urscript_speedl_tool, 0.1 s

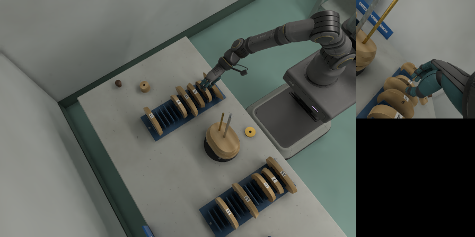R 62 1115 573, -31 93 -20, -78 -36 -51, 25, tips 13 21 105, 18 58 105, 4 58 105. Base. Camera 1302, -6 93 36, 100 6 0

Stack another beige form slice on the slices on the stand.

speedl(in_tool([-0.107, 0.040, 0.130, 0.71, -0.03, -0.01]), a=5)
rq_move(179)
set_thumb([0.000, 0.000, 0.000])
set_index([0.000, 0.000, 0.000])
set_middle([0.000, 0.000, 0.000])
set_base([0.000, 0.000, 0.00])
